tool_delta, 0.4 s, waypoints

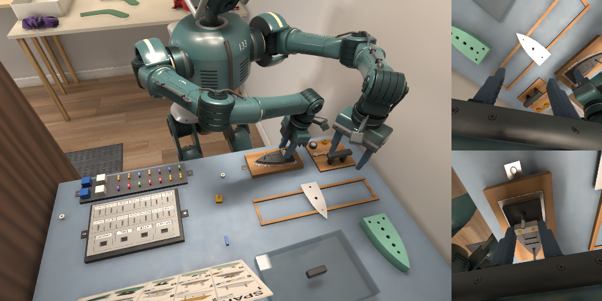R 205 682 613, -20 98 -3, 22 1 -97, 35. L 309 512 440, -1 100 0, -67 0 74, 66. Base. Camera 743, 0 74 67, 100 0 0

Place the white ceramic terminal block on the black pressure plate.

R501501513499499499493 L500500500 B500500500
